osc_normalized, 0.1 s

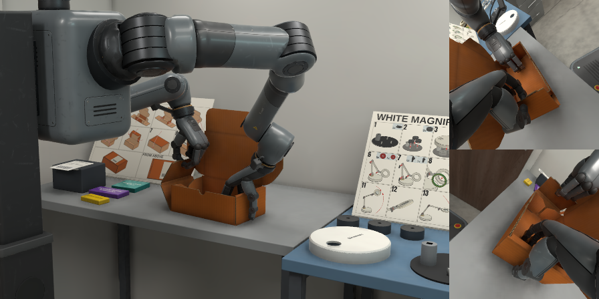R 531 -102 19, 2 -2 -100, 0 100 -2, 56, tips 17 13 124, 27 89 124, 6 81 124, -13 40 61. L 530 93 112, -3 32 -95, -13 94 32, 0, tips 17 -34 107, 24 -48 108, 6 -45 63, -14 -43 56. Base. Camera -766 -1060 494, 77 60 -19, 62 -79 1

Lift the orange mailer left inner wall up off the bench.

[0.000, 0.000, 0.000, 0.000, 0.000, 0.000, -0.16, 0.000, -0.011, -0.002, 0.000, 0.000, 0.000, 0.000, 0.000, 0.000, 0.000, 0.000, 0.000, 0.004, -0.049, 0.005, 0.030, 0.007, 0.001, 1.00, 0.000, 0.000, 0.000, 0.000, 0.000, 0.000, 0.000, 0.000, 0.000, 0.000, 0.000, 0.000, 0.000, 0.000, 0.000]
